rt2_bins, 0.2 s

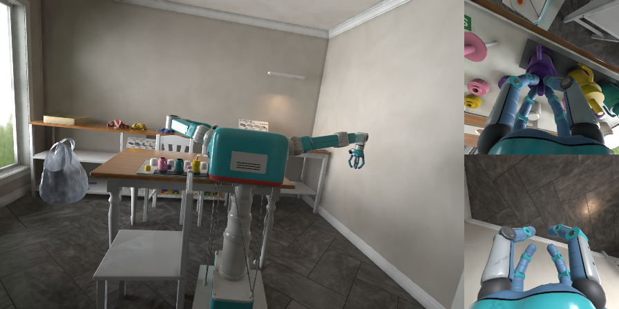R 306 -802 193, -1 1 -100, 95 -32 -1, 31, tips 0 -22 123, 22 0 123, 0 22 123, -22 0 123. L 309 214 131, 1 0 -100, -97 23 -1, 15, tips 0 13 124, 15 0 123, 0 -15 124, -13 0 124. Base. Camera -1401 133 509, 98 -3 -19, -1 -99 12

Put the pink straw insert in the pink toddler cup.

0 128 128 128 128 128 128 192 128 128 128 128 128 128 128 128 128 128 128 128 128 128 128 128 128 128 190 128 134 128 132 128 128 128 124 127 123 128 127 128 128 128
